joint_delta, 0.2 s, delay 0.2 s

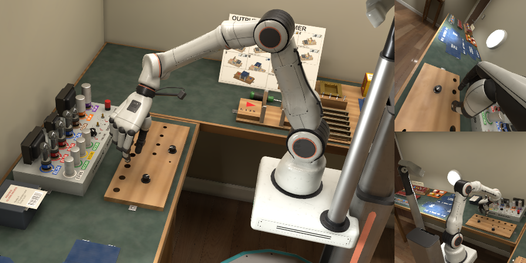R joints 10 21 105 31 67 -129, 601 56 95, 3 5 -100, 31 95 5, 21, tips 21 37 177, 22 96 178, 9 62 105, -14 57 94, -30 55 85. Torso joints 516. Base. Camera 232 1339 1152, 10 -81 -58, -98 -19 9

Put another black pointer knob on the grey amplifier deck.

R470513520431587360500t500499500i500499500m500500500r500500500l501500500 B500500500
